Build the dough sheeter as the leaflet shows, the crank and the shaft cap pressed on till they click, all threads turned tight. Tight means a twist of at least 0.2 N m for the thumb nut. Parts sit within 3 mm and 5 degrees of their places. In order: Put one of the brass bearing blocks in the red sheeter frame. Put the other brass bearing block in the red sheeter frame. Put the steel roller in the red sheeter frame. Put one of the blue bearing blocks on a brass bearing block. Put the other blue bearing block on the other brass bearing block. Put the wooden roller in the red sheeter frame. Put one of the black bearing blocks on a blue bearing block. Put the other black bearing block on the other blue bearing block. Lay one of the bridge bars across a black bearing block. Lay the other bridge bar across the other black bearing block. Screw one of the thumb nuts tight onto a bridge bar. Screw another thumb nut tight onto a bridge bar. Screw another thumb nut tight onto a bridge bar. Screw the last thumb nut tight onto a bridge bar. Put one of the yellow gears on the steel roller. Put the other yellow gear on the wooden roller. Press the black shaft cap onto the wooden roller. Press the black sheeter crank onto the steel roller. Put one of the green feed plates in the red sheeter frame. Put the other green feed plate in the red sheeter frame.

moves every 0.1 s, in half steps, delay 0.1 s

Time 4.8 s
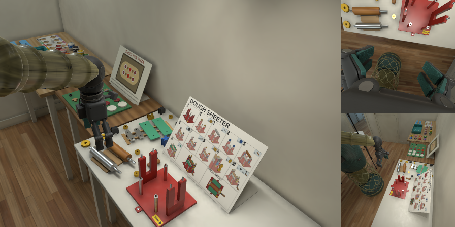C535 R448646419501600500550500413112e422541311

hold
R500496500
R500484500e500484500
R498466500e500466500
R498452502e498454500
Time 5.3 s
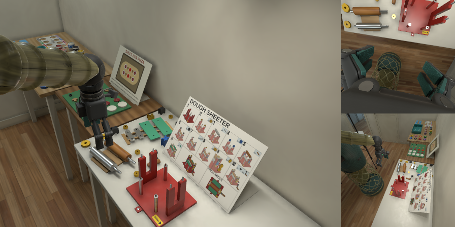C535 R448642419500600500550500413112e422538311

R498446502e496454498
R500452500e498456498
R500456500e500458500
R500458500e500458500
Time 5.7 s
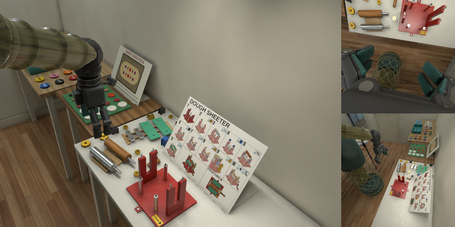C535 R448633419501600500550500413112e421531311

R500460502e500460500
R500462500e500460500
R500464500e502460502
R498472500e504462504
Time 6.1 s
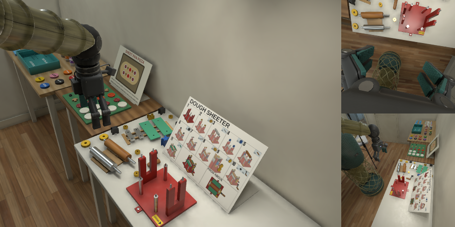C535 R448624419501600500550500413112e421522311

R498486500e504478502
hold
hold
hold
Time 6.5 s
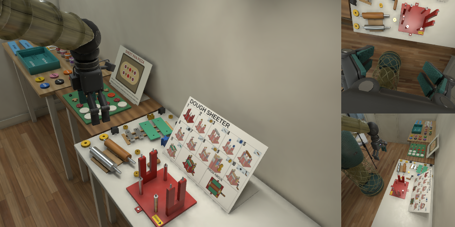C535 R448622419501600500550500413112e422517311

hold
hold
B500500505
B500500514
B500500526
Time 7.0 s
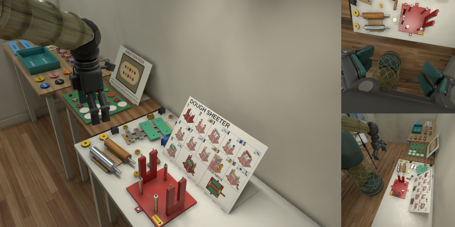C535 R448621419501600500550500413112e422517312

R498500506 B500500537
B500500547
B500500555
B500500563
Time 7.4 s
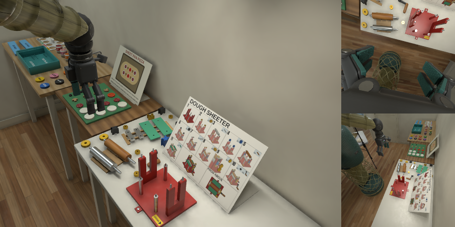C535 R437622437500600500560500420112e425517329

R498498502 B500500570
B500500575
B500500578
B500500580
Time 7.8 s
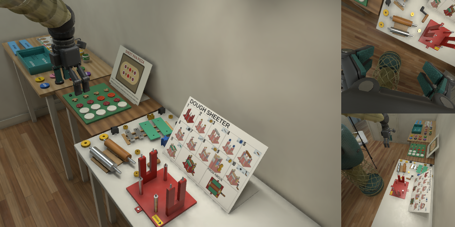C535 R418621459500600500574500433112e426517349

B500500581
B500500578
B500500575
B500500571
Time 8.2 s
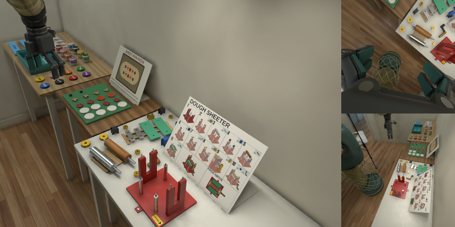C535 R388621482500600500588500452112e422517377

B500500565
B500500558
B500500549
R502500498 B500500540
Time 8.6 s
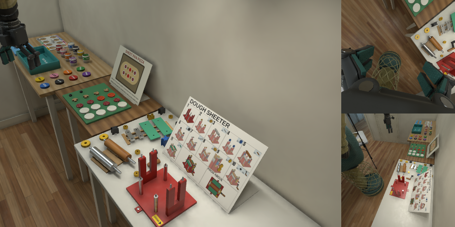C535 R359621495501600500595500470112e413517398

B500500528
B500500518
R504498498
B507500498
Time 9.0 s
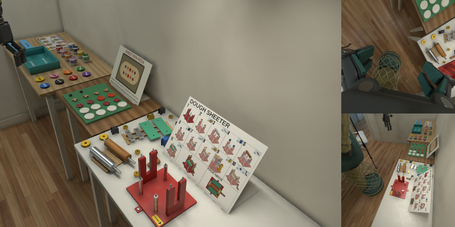C535 R345622499500600500598500479112e408517408

B517500492
B528500488
B538499484
B546499481
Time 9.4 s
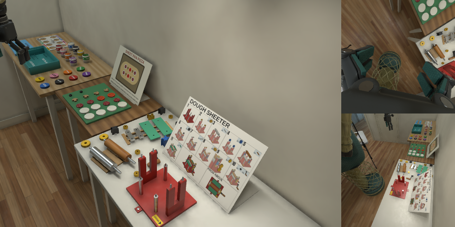C535 R349621504500600501597500478112e410517413

R500500500 B553499480
R500500500 B559499477
B562499475
R502502502 B563499475
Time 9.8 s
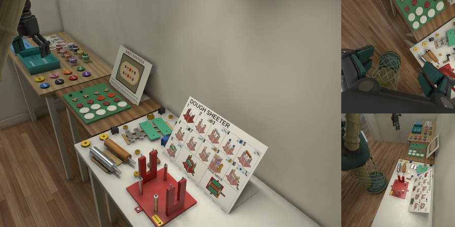C535 R364621523500600501596500471112e420517427

B563498475
B560499476
B555499480
B547499481
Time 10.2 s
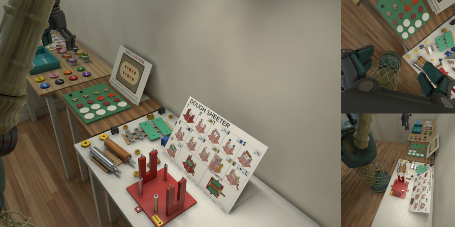C535 R384621545500600500593500464112e432517445

R496498498 B538499484
B527499490
B517500494
B507500497
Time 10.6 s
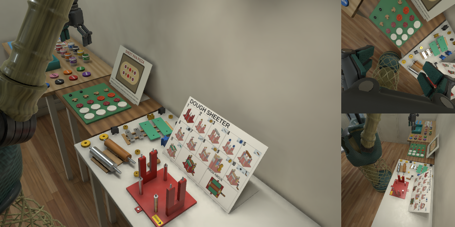C535 R397622557500600500592500460112e440517455

B501500492
B499500481
R502498496 B499500468
B500500456
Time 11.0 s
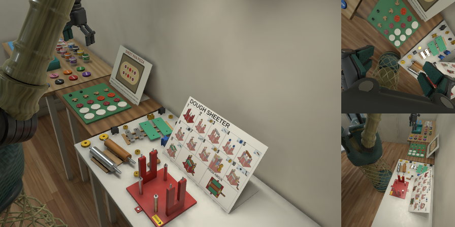C535 R401621557501600500591500458112e442517454

B500500446
R500498498 B500500438
R500498496 B499500431
B500500426
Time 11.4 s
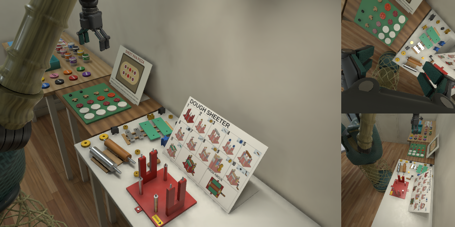C535 R423622544500600500583500444112e447517436

B500500423
B500500421
B500500422
B500500425
